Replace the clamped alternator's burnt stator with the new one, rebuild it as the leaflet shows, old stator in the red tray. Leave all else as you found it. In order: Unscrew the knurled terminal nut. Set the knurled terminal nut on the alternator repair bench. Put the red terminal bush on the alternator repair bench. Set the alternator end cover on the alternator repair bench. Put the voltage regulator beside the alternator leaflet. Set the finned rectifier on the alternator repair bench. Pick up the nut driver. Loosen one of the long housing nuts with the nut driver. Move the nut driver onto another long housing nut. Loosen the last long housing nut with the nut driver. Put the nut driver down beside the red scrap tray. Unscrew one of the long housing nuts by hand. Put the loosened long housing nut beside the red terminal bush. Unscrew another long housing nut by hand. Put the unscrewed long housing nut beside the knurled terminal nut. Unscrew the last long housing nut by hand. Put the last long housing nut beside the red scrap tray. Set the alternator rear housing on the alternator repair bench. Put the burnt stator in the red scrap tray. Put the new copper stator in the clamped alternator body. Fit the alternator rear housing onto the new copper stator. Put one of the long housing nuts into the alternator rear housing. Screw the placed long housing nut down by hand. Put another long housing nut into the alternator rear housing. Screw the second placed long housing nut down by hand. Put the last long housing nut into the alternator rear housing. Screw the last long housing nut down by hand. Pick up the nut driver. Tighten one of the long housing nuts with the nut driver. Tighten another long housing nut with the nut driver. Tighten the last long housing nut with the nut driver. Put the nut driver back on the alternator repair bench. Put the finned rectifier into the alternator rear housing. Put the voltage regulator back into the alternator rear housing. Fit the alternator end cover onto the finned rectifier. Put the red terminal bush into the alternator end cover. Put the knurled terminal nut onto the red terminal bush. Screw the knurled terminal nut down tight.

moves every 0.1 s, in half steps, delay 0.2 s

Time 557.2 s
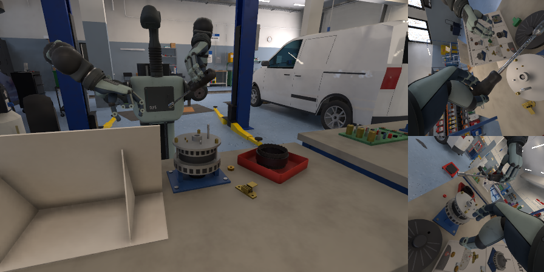C519 R442535401521598504596479520053t513507604i520572605m506572606r492534555e367490451 L497510417537588472561500579023t514480604i518444605m504444605r490445602e497460522

L527500511511470522500
L527500511511470522500
L527502513509470523500
L531502514506470521500
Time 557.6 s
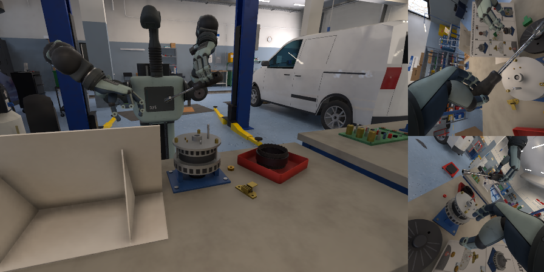C519 R442535401521598504596479520053t513507604i520572605m506572606r492534555e367490451 L502510419528595487542500591023t513480604i518444605m504444605r490445602e500461521

R499498504 L534504517507470523500
R497498515500506500500 L541504520505470524500
R495498527500514500500 L548504523505470524500
R490498543500522500500 L564506532502474520500
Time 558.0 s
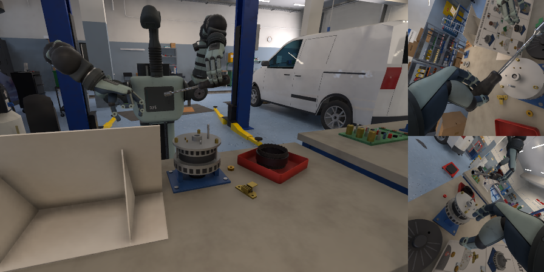C519 R442535401521598504596479519053t513507604i520572605m506572606r492534555e366490451 L508511422514599497521500598023t513480604i518444605m504444605r490445602e504462521

R486498552500526500500e443494532 L579510539501480516500
R487498554500528500500 L587512543500488510500t499467487e555512528
R488498549500526500500 L586514542
R490500539500520500500 L570512535
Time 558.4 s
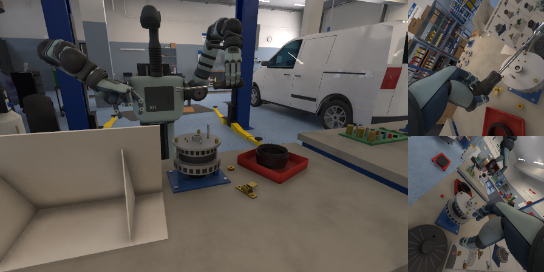C519 R440535408522598501597478506053t513507604i520572605m506572606r492534555e357488457 L520513428502600500505500600023t513480604i518444605m504444605r490445602e512463526

R493500528500514500500 L548506525
R495500515500508500500 L521502512
hold
L500498502
